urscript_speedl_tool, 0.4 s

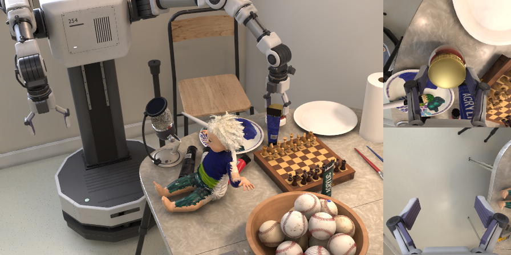R -480 916 1352, 4 100 2, 97 -5 26, 96. L 263 1083 1676, 0 100 0, 73 0 -68, 67. Camera 1171, -3 57 82, 100 5 0

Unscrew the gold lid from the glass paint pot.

speedl(in_tool([0.001, 0.121, -0.038, -0.39, 0.12, 0.53]), a=5) # right
rq_move(0) # right
speedl(in_tool([-0.050, -0.061, -0.142, 0.01, -0.08, 0.45]), a=5) # left
rq_move(103) # left
